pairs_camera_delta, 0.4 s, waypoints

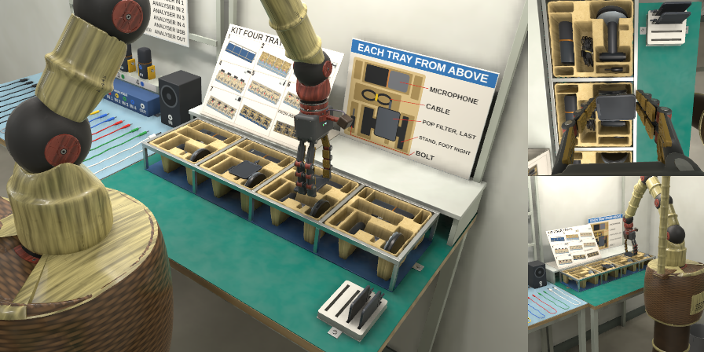R 128 11 1254, 8 89 45, -58 41 -70, 81. Base. Camera 825, 4 -85 -52

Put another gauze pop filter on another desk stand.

position x=-4 y=+5 z=+32 rotation rx=+4.7 ry=-3.2 rz=+4.5 grip=-7 | base forward=+0 left=+0 turn_left=+0.0
